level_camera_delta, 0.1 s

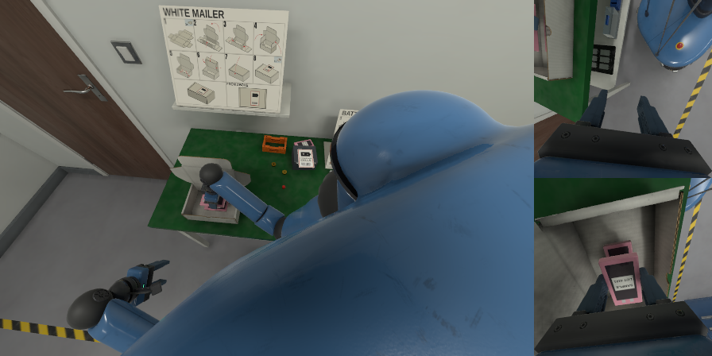R -227 724 316, -19 98 1, -9 0 -100, 55. L -365 703 33, 15 92 36, -9 38 -92, 54. Base. Camera 800, 0 86 51, 100 0 0

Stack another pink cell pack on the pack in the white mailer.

R501530502500500500495 L500500500 B500500500
